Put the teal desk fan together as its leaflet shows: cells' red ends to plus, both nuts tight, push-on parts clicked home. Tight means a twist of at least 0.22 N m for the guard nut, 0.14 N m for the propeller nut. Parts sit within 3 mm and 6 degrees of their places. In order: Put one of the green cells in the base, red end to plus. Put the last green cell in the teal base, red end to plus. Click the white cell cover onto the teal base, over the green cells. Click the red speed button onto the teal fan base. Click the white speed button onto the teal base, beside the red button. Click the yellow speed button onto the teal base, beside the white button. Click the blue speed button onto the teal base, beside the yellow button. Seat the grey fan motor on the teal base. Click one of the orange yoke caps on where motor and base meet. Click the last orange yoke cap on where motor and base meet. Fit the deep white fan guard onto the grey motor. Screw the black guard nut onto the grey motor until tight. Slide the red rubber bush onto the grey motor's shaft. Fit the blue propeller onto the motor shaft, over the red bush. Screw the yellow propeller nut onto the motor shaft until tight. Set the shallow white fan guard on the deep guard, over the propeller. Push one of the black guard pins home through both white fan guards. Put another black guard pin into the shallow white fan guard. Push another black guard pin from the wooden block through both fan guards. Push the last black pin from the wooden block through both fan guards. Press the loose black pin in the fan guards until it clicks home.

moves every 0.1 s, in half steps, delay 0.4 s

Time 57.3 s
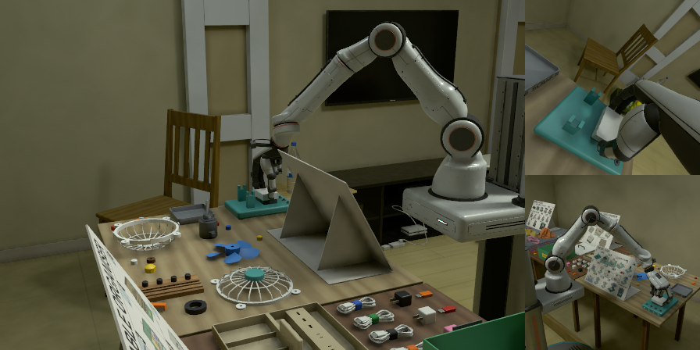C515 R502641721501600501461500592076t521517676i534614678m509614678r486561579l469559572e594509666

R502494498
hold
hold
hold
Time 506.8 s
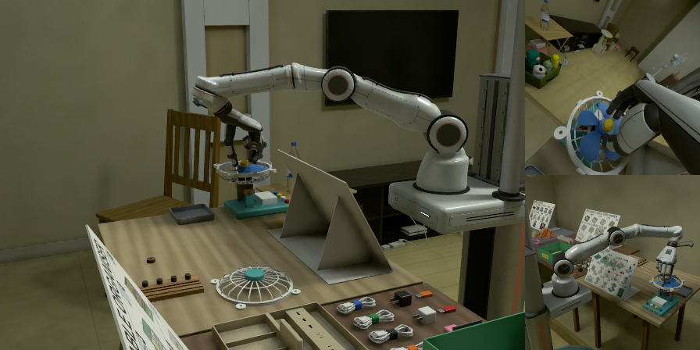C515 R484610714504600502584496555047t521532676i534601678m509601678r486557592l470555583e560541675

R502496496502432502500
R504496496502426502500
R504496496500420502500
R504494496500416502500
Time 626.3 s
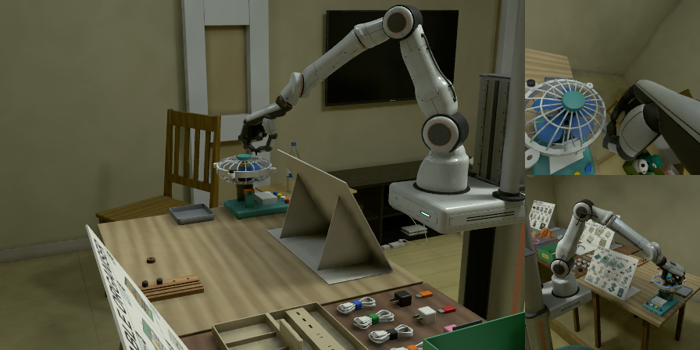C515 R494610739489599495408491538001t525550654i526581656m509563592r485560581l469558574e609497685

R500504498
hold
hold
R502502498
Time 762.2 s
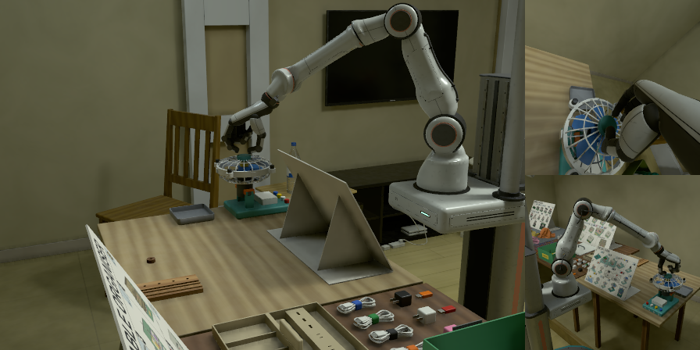C515 R484605715495600501403494524013t524542654i525591657m509562605r486557594l469556585e607496677

Rt500504499i500496499m500500499r500500499l501500500
Rt501511496i502490496m500500497r500501497l500500497
Rt500499500i500499500m500500501r500500501l500500501
Rt501505499i501494498m500500499r500500499l500500499
Rt499494503i499505503m500500503r500500502l500500502
R502502500r500500501
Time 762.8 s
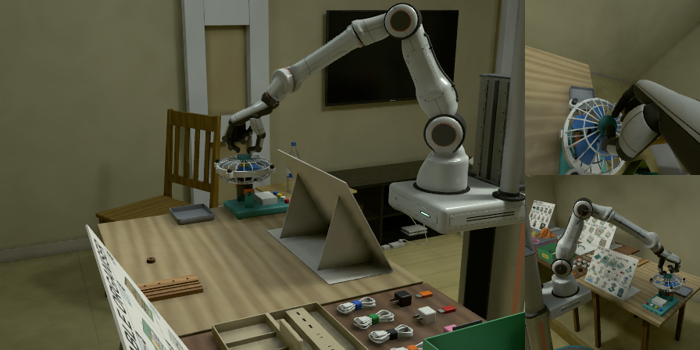C515 R484605715495600501403494524007t525546654i525588656m509562604r486557593l470556584e607496677

R502510498
R502514498500502500500
R502514498
R502514500
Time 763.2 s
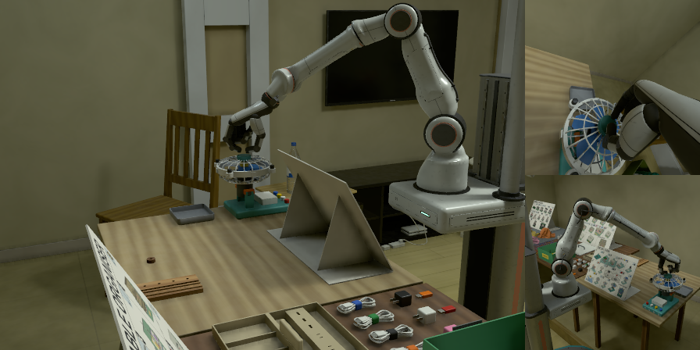C515 R484605715495600501403494524001t525550653i526583655m509562603r486557592l470556583e607496677

R502518500t500500501
R502524500
R502528498i499501500
R502530498t500500503i499501501
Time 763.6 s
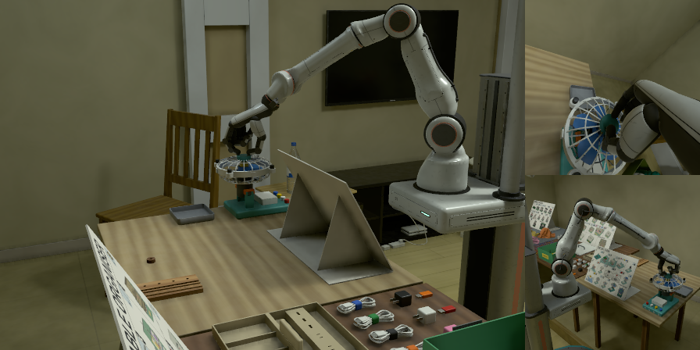C515 R484607714495600501403494525007t524546654i525587657m509562606r486557594l469556585e606496677

R502534498
R502536498t501500502i500499501m500500499r500500499l501500499
Rt501504500i501495499m500500496r500500496l501500497
Rt501507499i501491497m500499495l501501496
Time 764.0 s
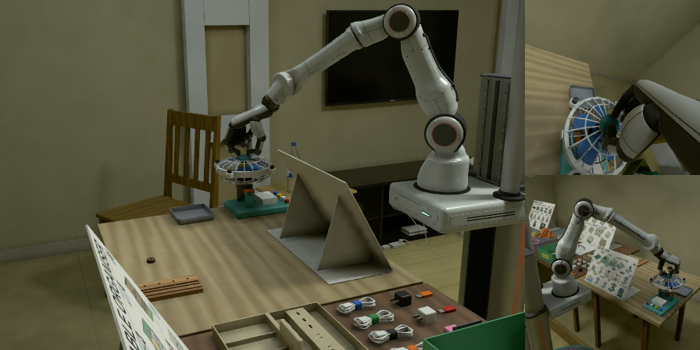C515 R484608715494600501403494525007t524546652i525587655m509562606r486557594l469556585e606496678

Rt501507500m500500495r500500496l501501496
Rt501503502i500497501m500500495r500500496l501501496
Rt500498504i499502503m500500495r500500496
Rt500495505i499504504m500500496r500501496l500501497
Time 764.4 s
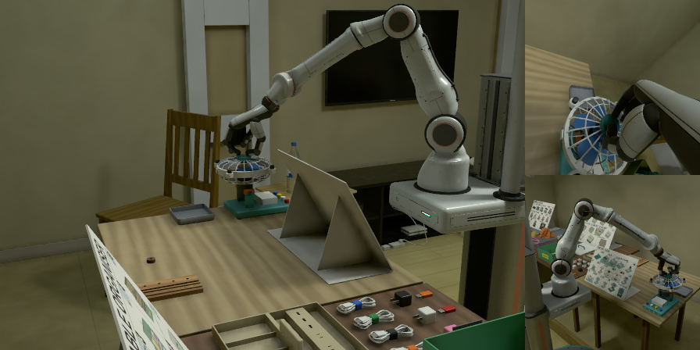C515 R484609715494600501403494525000t524552649i526582652m509561602r486557591l470556582e605497678

Rt500493505i499505504m500500496r500501496l500501497
Ri499506504m500501496r500501496l500501497
Rt500491506i499507505m500501498r499502498l500500499
R504530496i498507505m500501502r499501501l500499501
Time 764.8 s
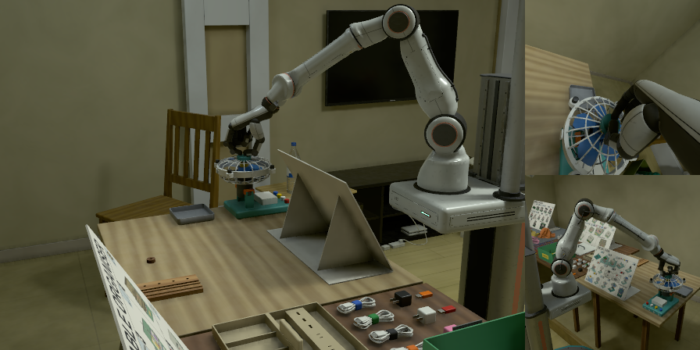C515 R483609715493600502403493525000t525556649i527579651m509561596r486557586l470557577e605497678

R502532498i498507505m500500505r500500504l501499503
Ri498507505m500500506r500499504l501499504
R502534498t500491506m500500505r500499504l501499504
Rr500499503
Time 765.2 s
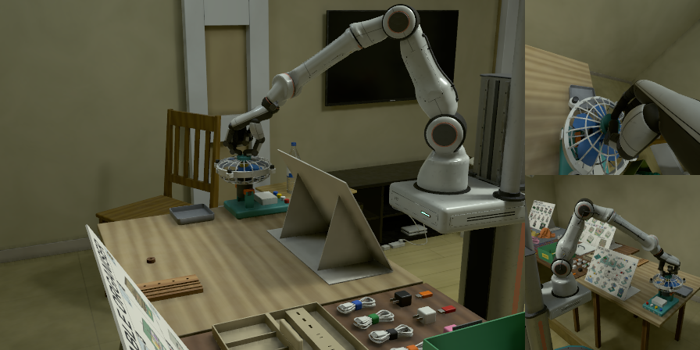C515 R483609715493600502403493525000t525556649i527579651m509562592r486559583l469558575e605497678

Rm499500503r500500503l500499502
Rr500500502
Ri499507505m500500502l501500501
Rm500500502r500500501l501500501
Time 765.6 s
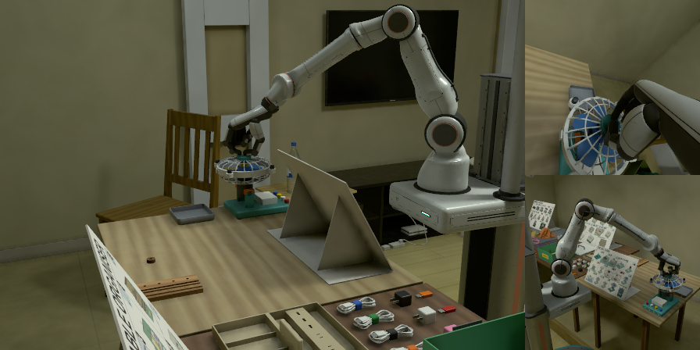C515 R483609715493600502403493525000t525555649i527580652m509562599r486558588l470556580e605497678

Rr500500501
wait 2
R504528496
R504522498r500500501l500500501
R502516498
R504510498i498506504
R504504498
R504498498500500498500
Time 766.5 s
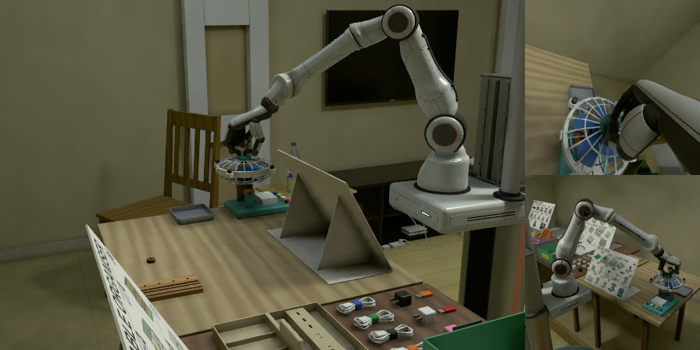C515 R483609715494600502403493525000t525554649i527581652m509562603r486558591l470556582e605497678

R502492498
R502484500
R502478500t500498501i500501501m500500503r500499502l501500502
R502476500
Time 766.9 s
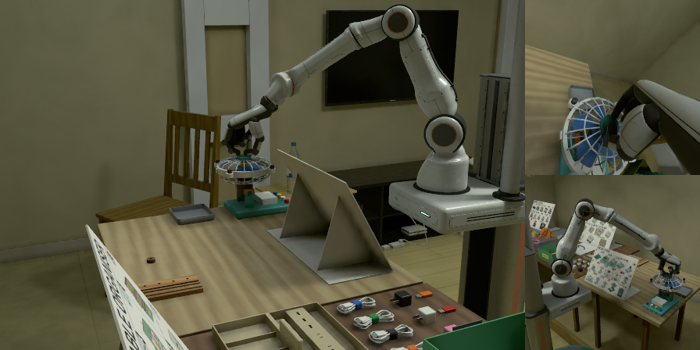C515 R483608715494600501403494524001t525551652i526584654m509562603r486558592l470556583e605497678

R502484500
hold
hold
hold
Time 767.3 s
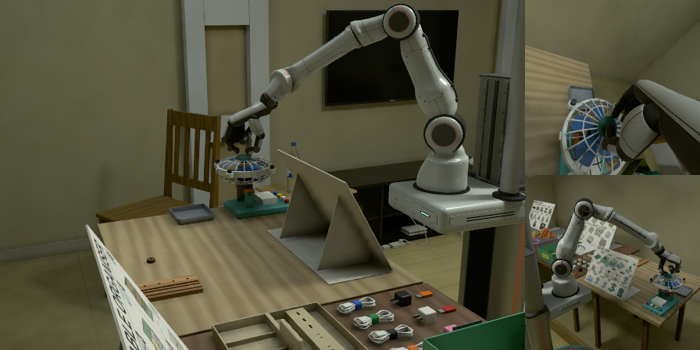C515 R483605715495600501403495525007t525546655i525587656m509562603r486557592l470556584e606496677

hold
R501490490
R498482478500502500500
R491482453500508498500
R487488429498512496500
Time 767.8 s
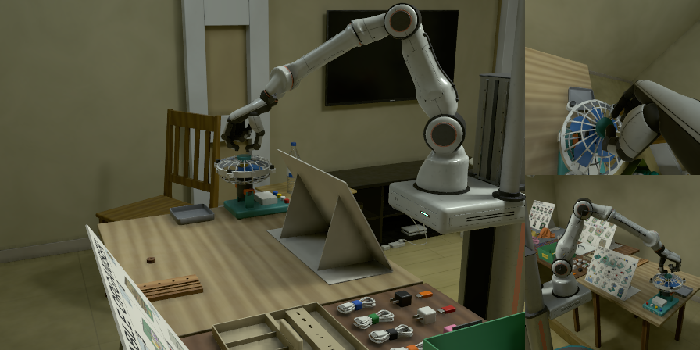C515 R483603715495600501403495524008t525546655i525588657m509562605r486557594l470556585e607496677

R482496410498512496500
R483508407498514494500
R485530425498512496500
R490544447500508498500
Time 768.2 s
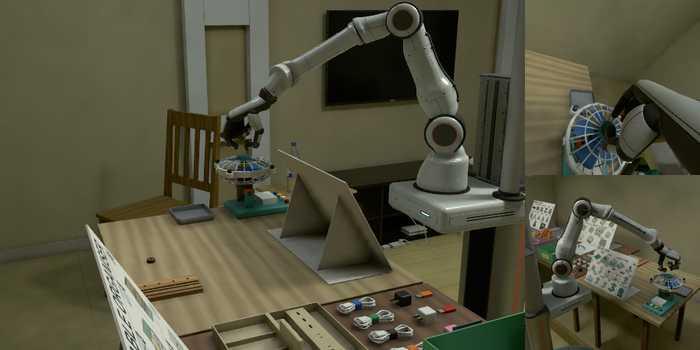C515 R482601710496600501404496527008t525546655i525588657m509562605r486557594l470556585e608495675

R498544474
R501532492
R502516500
R504504500498500500500
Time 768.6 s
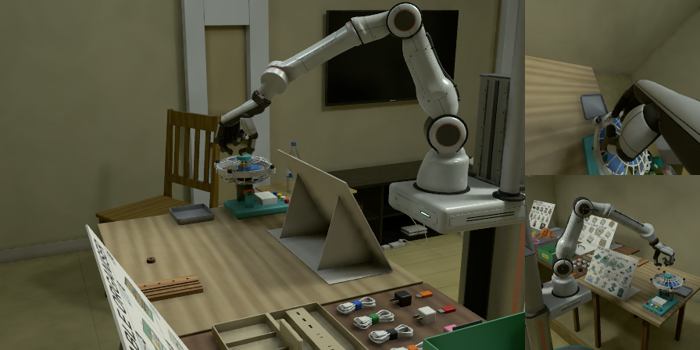C515 R478603692499600500407499536008t525546655i525588657m509562605r486557594l470556585e605496670

hold
hold
hold
hold
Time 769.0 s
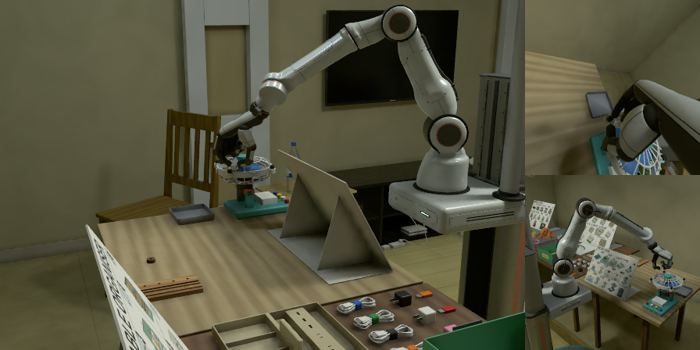C515 R478611688500600500407500538008t525546655i525588657m509562605r486557594l470556585e601498669

hold
R502498502
hold
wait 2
R502502502
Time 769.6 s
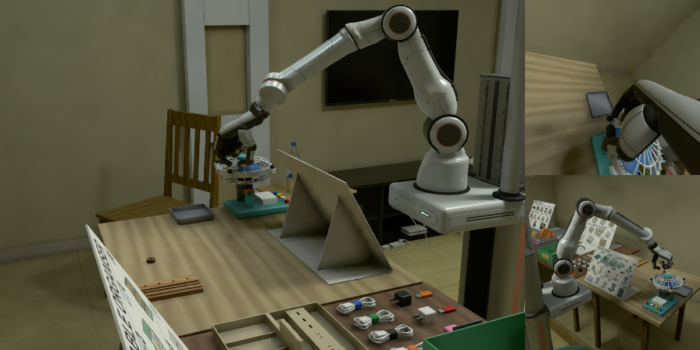C515 R478611688500600500407500538008t525546655i525588657m509562605r486557594l470556585e602497669

R502506502
R502510502
R504510500
R504508500
R502506500
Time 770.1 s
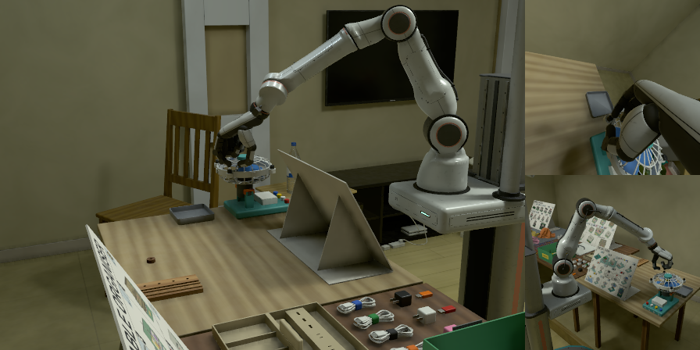C515 R478611689500600500407500538008t525546655i525588657m509562605r486557594l470556585e601498669

R502504500
hold
hold
Ri499501500
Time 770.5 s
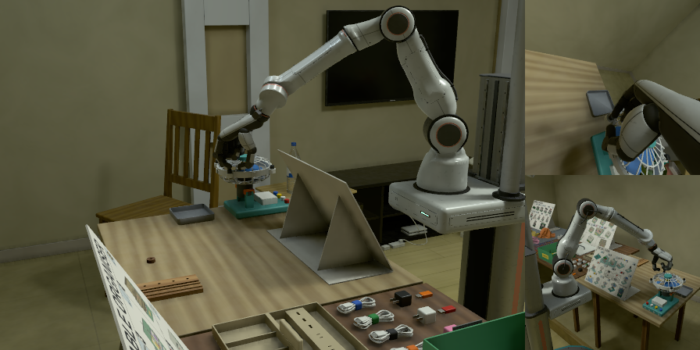C515 R478613689500600500407500538008t525546655i525588657m509562605r486557594l470556585e600498669

hold
hold
hold
R502494500t500497500i499504501
R504488500t499491500i498511501
